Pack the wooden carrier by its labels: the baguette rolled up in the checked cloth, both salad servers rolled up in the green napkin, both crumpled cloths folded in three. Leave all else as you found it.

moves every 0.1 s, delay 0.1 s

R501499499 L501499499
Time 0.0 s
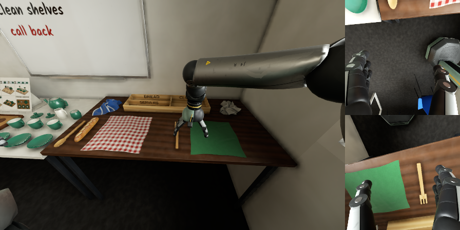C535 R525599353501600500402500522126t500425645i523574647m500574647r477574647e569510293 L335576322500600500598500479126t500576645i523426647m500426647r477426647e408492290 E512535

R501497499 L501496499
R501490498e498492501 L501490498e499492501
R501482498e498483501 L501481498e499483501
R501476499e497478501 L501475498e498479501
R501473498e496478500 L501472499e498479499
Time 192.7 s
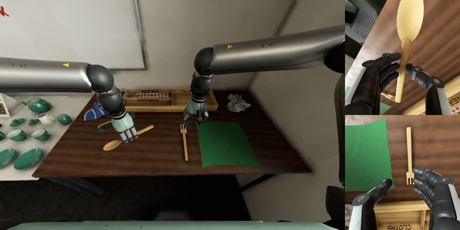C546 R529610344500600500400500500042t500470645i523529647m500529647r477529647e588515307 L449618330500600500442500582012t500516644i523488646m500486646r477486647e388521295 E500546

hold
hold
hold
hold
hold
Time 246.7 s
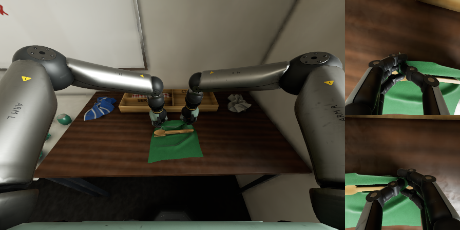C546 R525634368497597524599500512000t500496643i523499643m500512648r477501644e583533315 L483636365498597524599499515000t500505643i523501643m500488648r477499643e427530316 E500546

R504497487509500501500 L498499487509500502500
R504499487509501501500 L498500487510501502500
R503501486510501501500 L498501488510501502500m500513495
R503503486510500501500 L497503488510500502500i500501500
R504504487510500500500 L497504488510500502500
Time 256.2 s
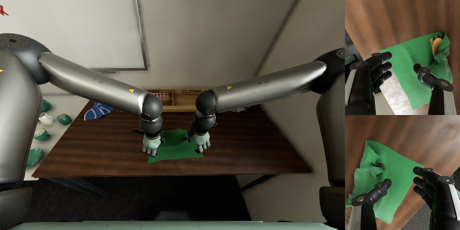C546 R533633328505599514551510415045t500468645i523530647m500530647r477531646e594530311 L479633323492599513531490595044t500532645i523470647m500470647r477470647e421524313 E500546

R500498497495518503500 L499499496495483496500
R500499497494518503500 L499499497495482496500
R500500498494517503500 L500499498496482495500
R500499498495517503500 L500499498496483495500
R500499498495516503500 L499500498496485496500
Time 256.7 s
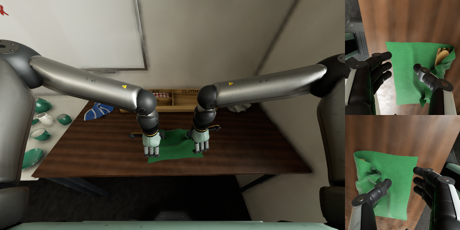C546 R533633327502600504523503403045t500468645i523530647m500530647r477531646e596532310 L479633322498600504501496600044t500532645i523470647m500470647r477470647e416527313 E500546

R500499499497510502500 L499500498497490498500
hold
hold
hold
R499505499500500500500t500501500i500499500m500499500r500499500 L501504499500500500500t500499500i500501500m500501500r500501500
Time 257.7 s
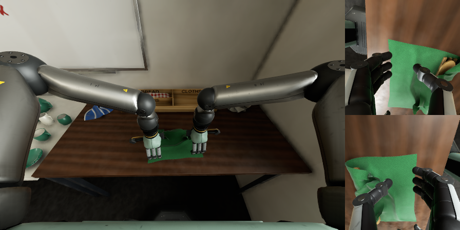C546 R532639328500600500509500400041t500470645i523529647m500529647r477529646e597536311 L479639321500600500486500599043t500531645i523470647m500471647r477471647e414532314 E500546

R498512501501502500500 L502512499
R499511501 L501511500500498500500
R500506500500501500500 L500507499
R500501500
hold
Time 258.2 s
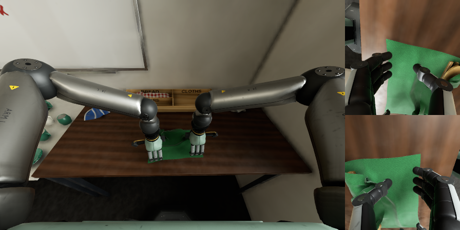C546 R532644329500600500506500400042t500469645i523529647m500529647r477529646e595540313 L480644321500600500483500599043t500531645i523471647m500471647r477471647e416537315 E500546

hold
R500502499 L500502499
R500505499 L500505499
R499507499 L500506499
R499506499 L500506500
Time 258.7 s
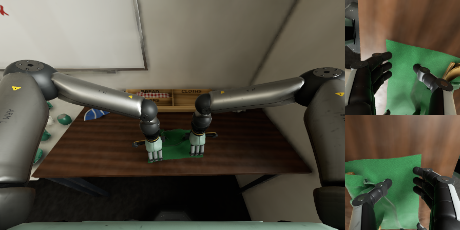C546 R532646329500600500506500400042t500469645i523529647m500529647r477529646e595541313 L480646321500600500484500599043t500531645i523471647m500471647r477471647e416537315 E500546

R500505499 L500505499
R500504499 L500504499
R500503499 L500503499
R500503499 L500503499
R500503499 L500503499e503500501
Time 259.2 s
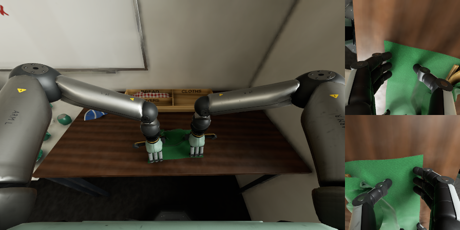C546 R532649329500600500506500400042t500469645i523529647m500529647r477529646e594543313 L480649321500600500483500599043t500531645i523471647m500471647r477471647e416540316 E500546

R500503499 L500503499
R500502499 L500503499
R500502499
Lm500499500r500499500
Li500499500
hold
Ri500501500 L500503499
Rt500501500i500499500m500499500r500499500 Lt500499500i500501500m500501500r500501500
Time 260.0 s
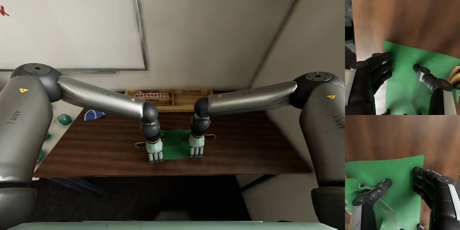C546 R532650329500600500506500400042t500469645i523529646m500529646r477529646e594544314 L480649322500600500484500599042t500531645i523471646m500471646r477471646e417540317 E500546

Rt500503500 Lt500497499
Rt500509498i500495499m500495499r500495499 L500503500t500491498i500504500m500504500r500504500
R500502500t500515496i500492498m500492498r500492498 Lt500485496i500507499m500507499r500507499
Rt500516495i500491498m500491498r500491498 L499503500t500485496i500508499m500508499r500508499
Rt500513497i500492499m500492499r500493499 Lt500487497i500508499m500508499r500508499
Rt500507499r500495500 Lt500493499i500506500m500506500
Rt500491504i500503502m500503502r500503502 Lt500497500r500504500
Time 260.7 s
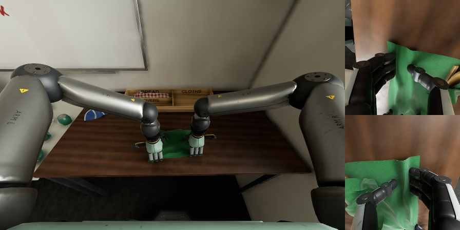C546 R531650329500600500506500400019t500484641i523521644m500521644r477521644e594544314 L480650322500600499484501599021t500517641i523478645m500478645r477478645e417540316 E500546

R500501500 L499502500t500500502
Rt500492503i500503502m500503502r500503502 Lt500502502
Rt500499501 Li500501501r500501501
Rt500504499i500499500m500499500r500499500 Lt500503501i500500501m500500501r500500501
Rt500508498i500497499m500497499r500497499 Lt500503501
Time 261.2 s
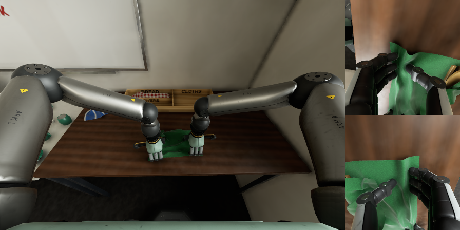C546 R531650330500600500506500400024t500479644i523521646m500521646r477521646e594544314 L480650322500600500484500599016t500515643i523482645m500482645r477482645e417540317 E500546

Rt500510497i500496499m500496499r500496499 L499503501t500502501i500500501
R500502500t500512496i500494499m500494499r500494499 Lt500498499i500502500m500502500r500502500
Rt500510497i500495499m500495499r500495499 Lt500495499i500503500m500503500r500503500
R500501501t500508497i500495499m500495499r500495499 Lt500490496i500506499m500506499r500506499
Rt500505499i500496500m500496500r500496500 Lt500490496m500506499r500506499
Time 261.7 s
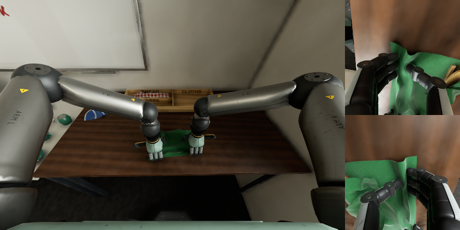C546 R531650330500600500506500400007t500491640i523515645m500516645r477516645e594544314 L480650322500600500484500599015t500516643i523483645m500483645r477483645e417540317 E500546

Rt500500501i500498501m500498501r500498501 Lt500492497i500505499
Rt500497503i500500501m500500501r500500501 L499502500t500498500i500502500m500502500r500502500
Rt500495503i500501501m500501501r500501501 Lt500502502i500500501m500499501r500500501
Rt500495503r500502501 Lt500505504i500498502r500498502
Rt500496502i500502501m500502501 Lt500505503m500498502
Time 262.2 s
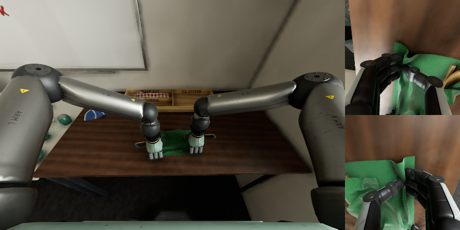C546 R531650330500600500506500400003t500492642i523512645m500513645r477513645e594544314 L480650322500600500484500599002t500508641i523489644m500489644r477489644e417540317 E500546

Rt500496502 Lt500505503
hold
Ri500502501m500502501r500502501
hold
Rt500501500i500500501m500500501r500500501 Lt500499500i500500501m500500501r500500501
Rt500506498i500497500m500497500r500497500 Lt500494498i500502500m500502500r500503500
Rt500511496i500495499m500495499r500495499 L499502499t500492497i500504499m500504499r500504499
Ri500495498m500495498r500495498 Lt500492497i500504499m500504499r500504499
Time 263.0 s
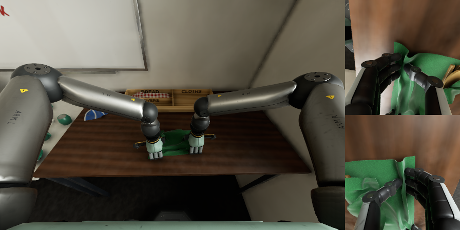C546 R531650330500600500506500400003t500491642i523512645m500512645r477512645e594544314 L480650322500600500484500599003t500510643i523489645m500489645r477489645e417540317 E500546

Rt500509496i500495498m500495498r500495498 Lt500491496i500505498m500505498r500505498
Ri500496499r500496499 L499502499i500504499m500505499r500504499
Rm500494499 Lt500493497
R501502499m500493499 L499503499t500493497i500502500m500506499r500502500
Rt500508497 Li500502500r500502500
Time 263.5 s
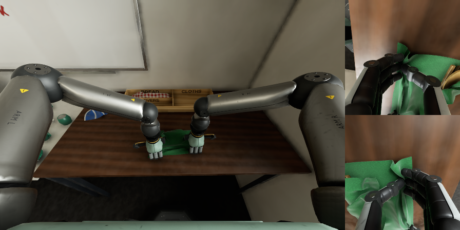C546 R531650330500600500506500400000t500495641i523506644m500512645r477507644e594544314 L480650322500600500483500599000t500505641i523494644m500490645r477494644e417540316 E500546

Ri500499500
Rt500508496r500499500 Lt500493497m500507498r500502499
Ri500499500m500492498r500498500 Li500502499
Rt500509496i500499500
Li500502500
Ri500499500 Li500501500
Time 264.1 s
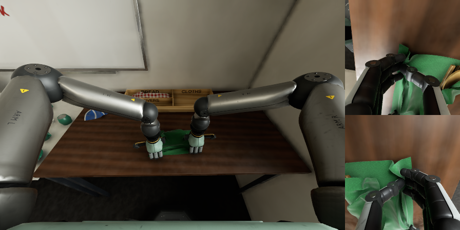C546 R531650330500600500506500400000t500495642i523505644m500512645r477506644e594544314 L480650323500600500484500599000t500503641i523497643m500490645r477496643e417540317 E500546

Lr500501500
Ri500499500m500491498r500498499
hold
Lr500502500
R501501498 L499501499
R501498499 L499499499
R501495499t500510495i500499500 L499496500i500501500m500508498
R500493499r500498500 L499494500t500494498
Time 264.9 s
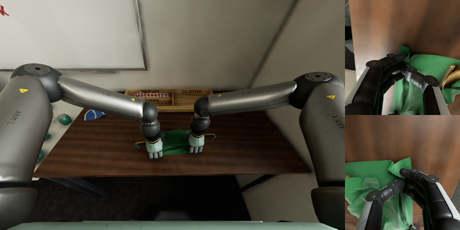C546 R532649330500600500506500400000t500496642i523504644m500512646r477505644e594544314 L480649322500600500484500599000t500502640i523497643m500490646r477497644e417539316 E500546

R500491500m500490497 L499492500
R500491501 L500491500i500501500m500509497r500501500
R499491502i500499500m500489497 L500491501t500494498i500501500m500510497r500502500
R499491502r500499500 L500492502t500494497i500502500
R499491503 L499491503m500511496
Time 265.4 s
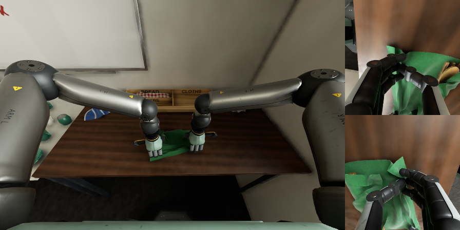C546 R531645331500600500506500400000t500497642i523503644m500513647r477503644e595541313 L480645323500600500484500599000t500501641i523498643m500489647r477499644e416537315 E500546

R499491503t500509496 L499490504t500493497i500502500m500512496r500501500
R500493502i500499500 L500493503
Rm500488496r500499500 Lr500501500
R500499500t500510495 Lt500496498i500499500m500510496r500499500
Ri500499500 Lt500502501i500496502m500507498r500497502
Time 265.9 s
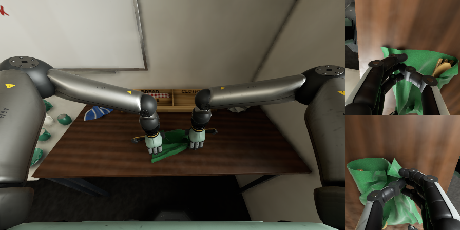C546 R531642332500600500506500400000t500497642i523502644m500513647r477503644e595540313 L480642325500600500484500599000t500501641i523500643m500489648r477500644e415535315 E500546

Rr500499500 Lt500505502i500495502m500505498r500495502
Li500496502
R500499499m500487496 L500499499
Rt500510495 Lt500505501i500496501m500501499r500496501
Ri500499500 Lt500513502i500488502m500492500r500488502
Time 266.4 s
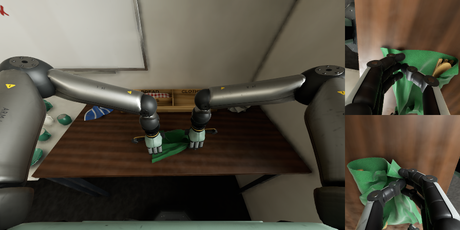C546 R531642332500600500506500400000t500498642i523501644m500513648r477502644e595540313 L480642325500600500484500599000t500505643i523496645m500491647r477496646e416535315 E500546

Rm500486495r500499499 Lt500520502i500482501m500485500r500482501
Lt500519501i500482500m500484500r500482500
hold
Rr500499500 Lt500507500i500493500
hold
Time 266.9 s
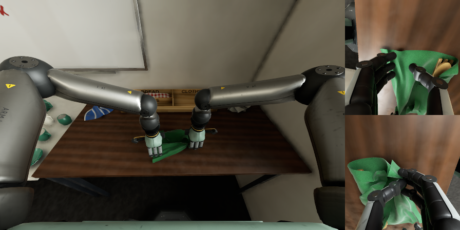C546 R531642332500600500506500400000t500498643i523500644m500513648r477501643e595540313 L480642325500600500484500599030t500524645i523478646m500476647r477477647e416535315 E500546

Lt500501500i500499500m500500499
Rt500510495 L500500499500499500500t500504500i500496500m500497500r500497500
L500500498500497500500t500507500i500493500m500494500r500493500
L501501498500495500500t500509500i500491500m500491500r500491500
Ri500499500 L501501498500495500500
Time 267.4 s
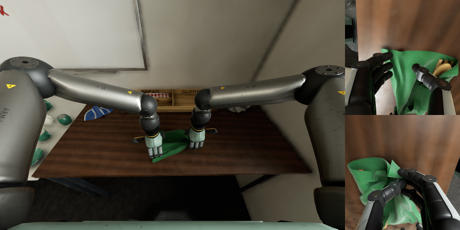C546 R531642332500600500506500400000t500498643i523500644m500514648r477501643e595540313 L480643324500600500481500598041t500530645i523471647m500471647r477471647e416535315 E500546

Rm500485495 L502502497500495500500
Rr500499500 L503503496501495500500
L503503496501496500500
Rt500511494 L503504495500496500500
L503503496500497500500
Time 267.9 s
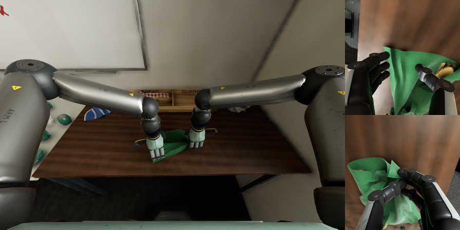C546 R531642332500600500506500400000t500498643i523499644m500513648r477500643e595540313 L481644323500600500472500596052t500536645i523466646m500466647r477466646e417537316 E500546

hold
hold
hold
L499502499
L500504499
L500505499
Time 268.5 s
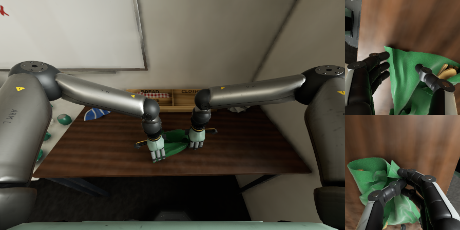C546 R531642332500600500506500400000t500498643i523499644m500513648r477500643e595540313 L482646323500600500470500595052t500536645i523466646m500466647r477466646e417539316 E500546

L500504499
L499504499
L500504499
L500503499
L500503499
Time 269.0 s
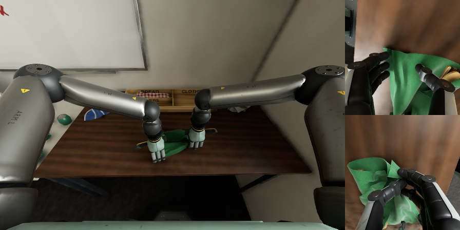C546 R531642332500600500506500400000t500498643i523499644m500513648r477500643e595540313 L482648323500600500470500595052t500536645i523466646m500466647r477466646e418540316 E500546

L499503499
L500503499
L500502499
L500503499
hold
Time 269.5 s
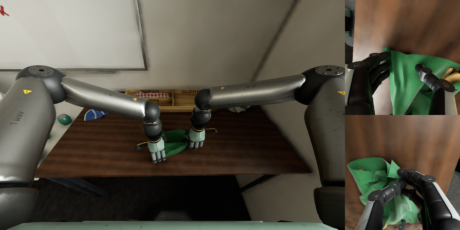C546 R531642332500600500506500400000t500498643i523499644m500513648r477500643e595540313 L482649323500600500470500595052t500536645i523466646m500466646r477466646e418541317 E500546

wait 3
L499503500t500499500
Lt500493499i500503500m500503500r500503500
L499503501t500487497i500506499m500506499r500506499
Lt500483496i500509499m500509499r500509499
L499503501t500485496i500509499m500509499r500509499
L498502502t500488497i500509499m500509499r500509499
L498502502t500491498i500508499m500508499r500508499
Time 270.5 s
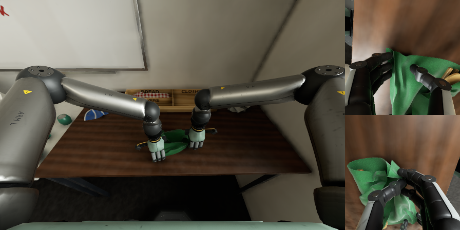C546 R531642332500600500506500400000t500498643i523499644m500513648r477500643e594540313 L482650323500600500470500595032t500522642i523472645m500472645r477472645e418541317 E500546

Lt500507504i500498502m500498502r500498502
L499502501i500499502m500499502r500499502
L499501501t500505503
L499502501t500496499i500502500m500501500r500501500
L499503501t500500501i500501501m500501501r500501501
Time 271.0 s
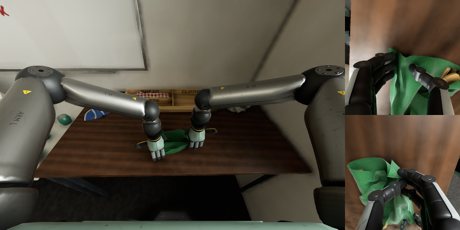C546 R531642332500600500506500400000t500498643i523499644m500513648r477500643e595540313 L481650324500600500470500595028t500522644i523477646m500476646r477476646e417541317 E500546

L499503501t500500501i500503501m500503501r500503501
L499503501
L499503501t500498500i500501500m500501500r500501500
Lt500491497i500504499m500504499r500504499
Lt500486495i500506498m500506498r500506498
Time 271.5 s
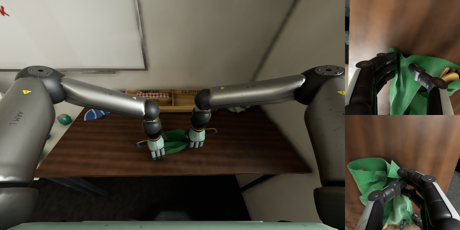C546 R531642332500600500506500400000t500498643i523499644m500513648r477500643e594540313 L481649325500600500470500595024t500521644i523479646m500479646r477478646e417541317 E500546

Lt500490497i500505499m500505499r500505499
Lt500507502i500499501m500499501r500499501
Li500496502m500496502r500497502
Li500495503m500495503r500496503
Lt500506502i500495503r500496503
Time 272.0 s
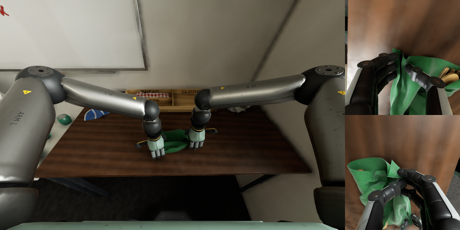C546 R531642332500600500506500400000t500498643i523499644m500513648r477500643e595540313 L481650325500600500470500595015t500516643i523483645m500483645r477483645e417541317 E500546

Li500495502m500495502r500496502
Li500495502r500496502
Lr500495502
Lt500499500i500498501m500498501r500498501
L499505498i500501500m500501500r500501500
L499506499t500494498i500503499m500503499r500503499
L499506500t500489496i500506498m500506498r500506498
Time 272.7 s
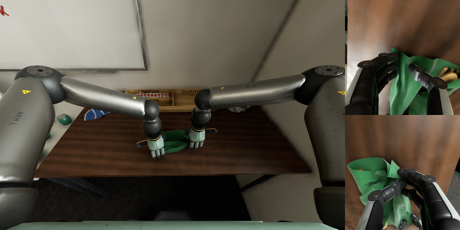C546 R531642332500600500506500400000t500498643i523499644m500513648r477500643e595540313 L481649326500600500470500595022t500521645i523482646m500481646r477482646e417541317 E500546

Lt500485494i500508498m500508498r500508498
L498505501
L498504502t500492497i500504499m500504499r500504499
L498504502t500495499i500503500m500503500r500503500
Lt500496500i500503500m500503500r500503500
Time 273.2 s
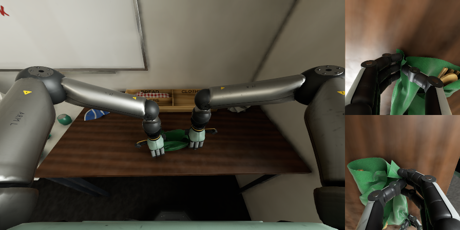C546 R531642332500600500506500400000t500498643i523499644m500513648r477500643e594540313 L481650326500600500470500595000t500506639i523491643m500489643r477491643e417542317 E500546

L498503501
L498503502t500496499i500502500m500504500r500502500
L498504502t500496499i500502500m500505500r500502500
Li500502500r500502500
L498504501t500496499i500502500r500502500
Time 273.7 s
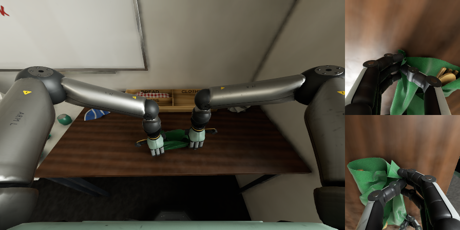C546 R531642332500600500506500400000t500498643i523499644m500513648r477500644e594540313 L481650327500600500470500595000t500505640i523493644m500488644r477493644e417542317 E500546

Lt500495498i500502500m500506499r500502500
Li500502500m500507499r500502500
Lt500495498i500502500
Lr500502500
hold
Lt500494498i500502500m500508499
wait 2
L499504499i500502499r500502499
L499503499t500494497
L499501500m500509498
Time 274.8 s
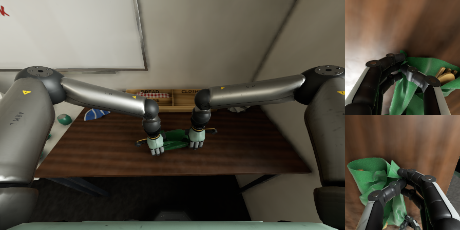C546 R531642332500600500506500400000t500498643i523499644m500513648r477500644e594540313 L481650328500600500470500595000t500505641i523496644m500488645r477496644e417542317 E500546

L499499500t500493497
L499496500m500509498
L499494499
L499492499i500501500r500502500
L499490500t500493497m500510497
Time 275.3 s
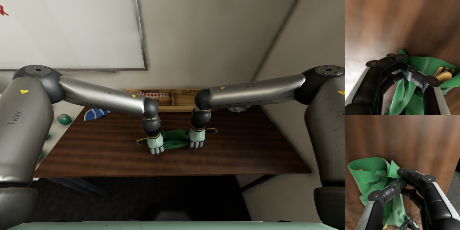C546 R531642332500600500506500400000t500498643i523499644m500513648r477500644e595540313 L480648327500600500470500595000t500505641i523497643m500488646r477497643e416540316 E500546

L499488502i500501500
L499487503i500501500e499490498
L499490502t500492496i500501500r500502499e499491498
Li500501500
Li500501500
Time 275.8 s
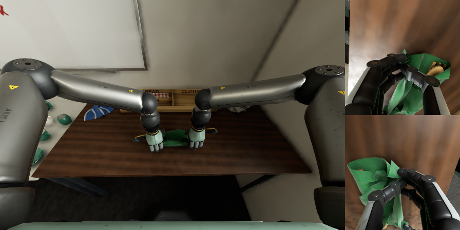C546 R531642332500600500506500400000t500498643i523499644m500513648r477500644e595539313 L480643329500600500470499595000t500505642i523498643m500489647r477498644e416536315 E500546

Lm500511496
Lr500501500
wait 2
L501500499
hold
L500500499
Li500501500
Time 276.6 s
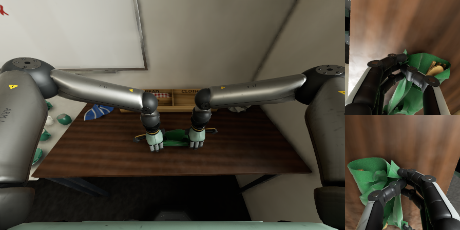C546 R531642332500600500506500400000t500498643i523499644m500513648r477500644e595539313 L480643329500600500470500595000t500504642i523499643m500489647r477499644e416536315 E500546

hold
R500497500501500500500 L500497500501500500500
R500491503504500500500 L499491502503502500500t500491496
R499487507506499501500 L499486505505503501500r500501500
R499486508506499501500 L499485507506504501500
R499487509506499501500 L499486509507504501500r500502499
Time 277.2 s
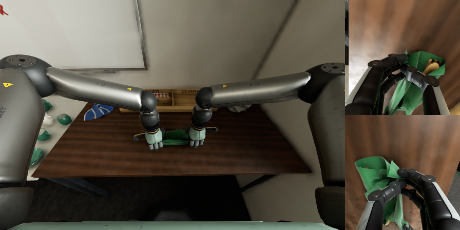C546 R531639334500600505507505400000t500498643i523499644m500513648r477500644e596538312 L480640330499600504472496596000t500504642i523500643m500488647r477499644e416534314 E500546

R499488510506500501500 L498488509506504501500m500512496
R499490512505500501500 L498489510505504501500i500501500
R499490514501499500500 L498490513501503500500
R499491515498499499500 L498491514498503500500
R499492517497499499500 L498492517497503500500
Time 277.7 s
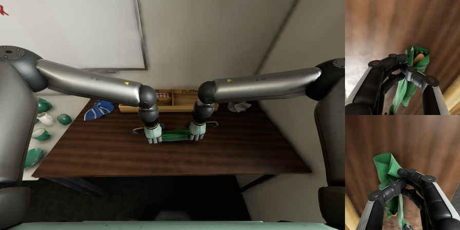C546 R531633341498599513508513401000t500498643i523499644m500513648r477500644e596534311 L479633337499599513480487597000t500504642i523500643m500488647r477500643e415529313 E500546

R499493518497499500500 L498493517497503500500
R499494518498500500500 L498494517497503500500
R499496517497500500500 L498496516497503500500
R499498515495499499500 L498499515495502500500
R499500515494500499500 L499501515494501499500e510501504
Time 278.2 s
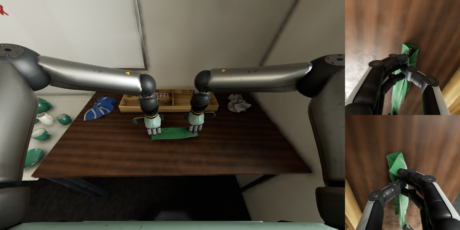C546 R530630350499600507509507401000t500498643i523499644m500513648r477500644e592533313 L478630346499600507485493599000t500504642i523501643m500488647r477500643e416529313 E500546

R498502515494500499500e478498507 L499502515494501499500
R499503513494500499500e475496507 L499502515494502499500
R499503513493500499500e473499507 L499503513493502499500
R499504512493500499500e472502507 L499503512493501499500
R499506511494500499500 L498505511493501499500
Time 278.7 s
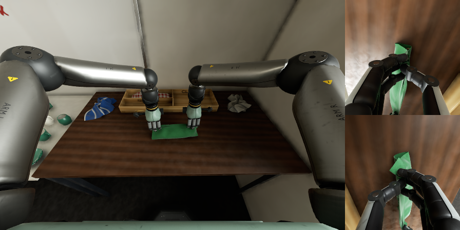C546 R530632358501600494509494401000t500498643i523499644m500513648r477500644e580533316 L478632354501600494488506599000t500504642i523501643m500488647r477500643e422530316 E500546

R499506511494500500500 L499506511494501499500
R499508510494500500500 L500509509494501499500
R499511509494500499500 L500511508493501500500
R499513508493500499500 L499511508494501499500
R499510506494500499500 L499510506495500499500
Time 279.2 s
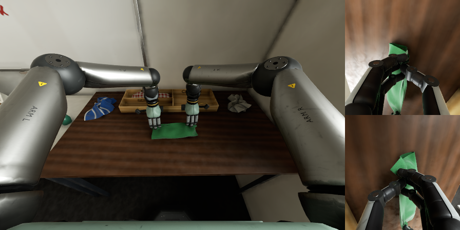C546 R529636364502598481509481402000t500498643i523499644m500514648r477500644e567538319 L477636360502598481490519598000t500504642i523501643m500488647r477500643e432536318 E500546

R499504502 L499505502r500501500
R500500499
hold
Lt500491496
hold
